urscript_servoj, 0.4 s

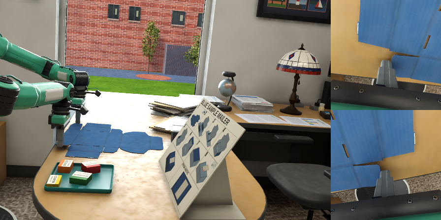R joints 71 46 -89 116 -108 85 -102, 490 -184 28, -1 -1 -100, -12 -99 1, 0. L joints 61 39 -74 107 67 -94 58, 535 161 26, 0 1 -100, -12 -99 -1, 0. Torso joints 551. Base. Camera 629 -1559 502, 19 96 -22, 98 -17 9
servoj([1.2371, 0.7982, -1.5529, 2.0166, -1.8771, 1.4809, -1.7884]) # right
rq_move(255) # right
servoj([1.0588, 0.6742, -1.2932, 1.8687, 1.1660, -1.6391, 1.0072]) # left
rq_move(255) # left
set_torso([0.551])
set_base([0.000, 0.000, 0.0000])

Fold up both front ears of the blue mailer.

servoj([1.2429, 0.7333, -1.5444, 2.0087, -1.8722, 1.4969, -1.7393]) # right
rq_move(254) # right
servoj([1.0568, 0.7269, -1.2737, 1.8899, 1.1883, -1.6331, 0.9723]) # left
